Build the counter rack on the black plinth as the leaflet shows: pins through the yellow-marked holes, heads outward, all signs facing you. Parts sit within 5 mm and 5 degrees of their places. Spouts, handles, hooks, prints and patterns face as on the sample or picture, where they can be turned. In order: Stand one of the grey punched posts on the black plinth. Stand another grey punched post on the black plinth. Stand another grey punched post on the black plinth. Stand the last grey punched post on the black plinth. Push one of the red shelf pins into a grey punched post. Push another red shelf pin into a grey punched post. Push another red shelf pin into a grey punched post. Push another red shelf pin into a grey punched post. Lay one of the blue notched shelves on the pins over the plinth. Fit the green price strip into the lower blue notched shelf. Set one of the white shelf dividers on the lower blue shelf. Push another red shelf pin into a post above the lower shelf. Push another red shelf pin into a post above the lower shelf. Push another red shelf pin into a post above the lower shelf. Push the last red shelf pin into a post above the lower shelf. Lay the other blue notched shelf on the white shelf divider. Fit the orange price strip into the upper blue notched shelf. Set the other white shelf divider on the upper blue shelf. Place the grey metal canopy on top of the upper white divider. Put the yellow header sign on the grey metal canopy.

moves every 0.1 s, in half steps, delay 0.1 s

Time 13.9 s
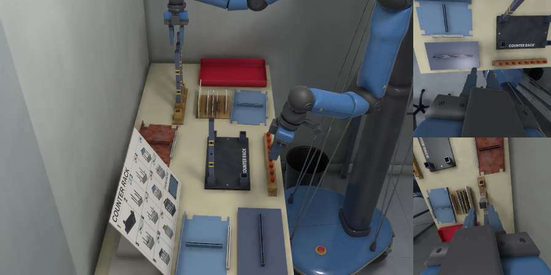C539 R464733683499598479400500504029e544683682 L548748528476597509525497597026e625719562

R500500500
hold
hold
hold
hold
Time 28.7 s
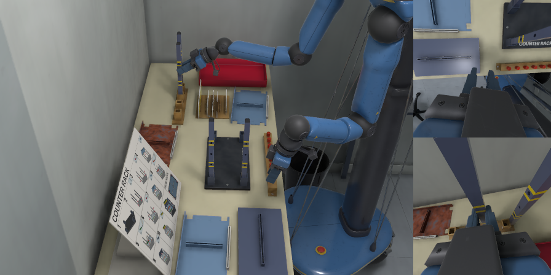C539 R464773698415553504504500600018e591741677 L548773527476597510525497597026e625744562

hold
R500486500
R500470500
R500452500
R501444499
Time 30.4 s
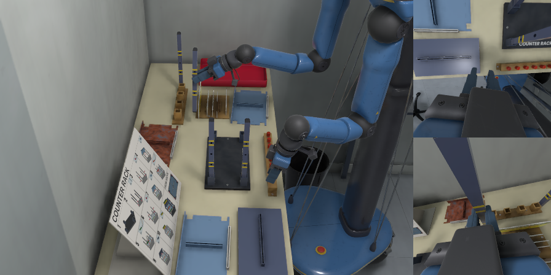C539 R483757651414550503505502600018e609744669 L548773527476597509525497597026e625744562

R559504410
R556504413501498499500
R550508426501498496500
R539510441
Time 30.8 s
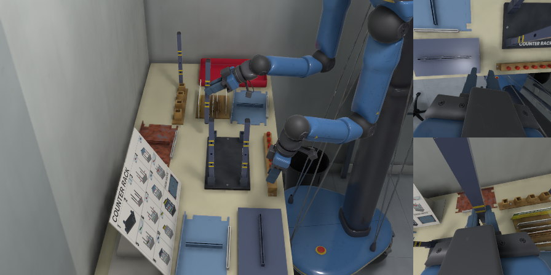C539 R496758632414551504505500600018e614744669 L548773527476597509525497597026e625744562

R523510462
R512510481
hold
hold
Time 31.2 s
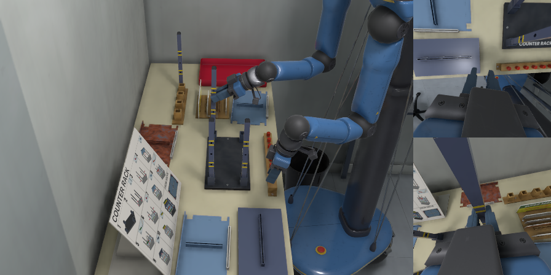C539 R501760624415552504504500600018e614744669 L548773527476597510525497597026e625744562

hold
hold
R501506499501500499500
R501516499
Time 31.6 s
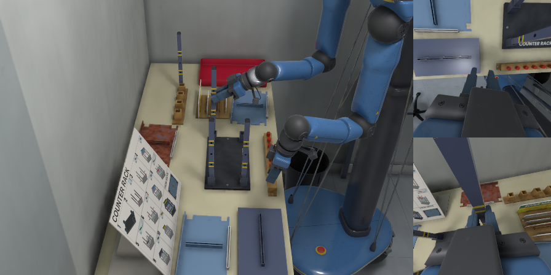C539 R501760624415552504504500600018e614744669 L548773527476597510525497597026e625744562

R500522500
R500528500
R501538501
R501544501
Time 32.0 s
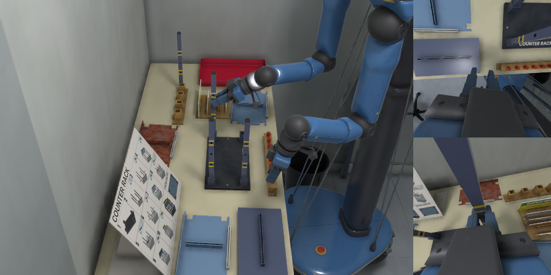C539 R501766624415553504504500600018e614744669 L548773527476597510525497597026e625744562

R500534500
R500522500
R500510500
hold
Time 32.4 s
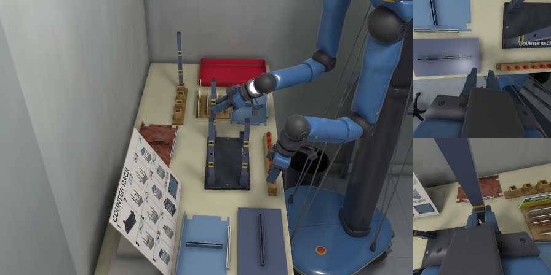C539 R501772624415552504504499600018e615744670 L548773527476597510525497597026e625744562

hold
hold
R500504500499500499511
hold
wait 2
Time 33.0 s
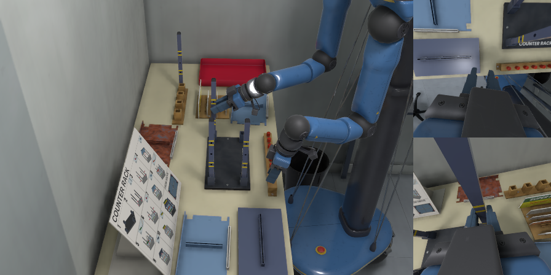C539 R501773624415553504504500600029e615744670 L548773527476597510525497597026e625744562

hold
hold
R507494501
R518488500
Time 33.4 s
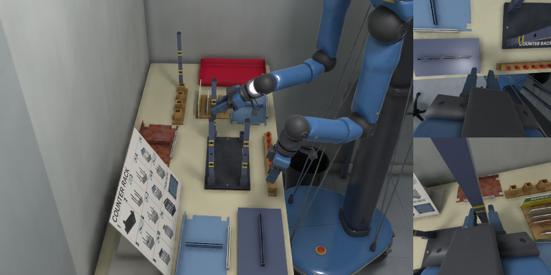C539 R501773624415553504504500600029e615744670 L548773527476597510525497597026e625744562

R527484500
R531480501
R528478514501500499500
R519480539
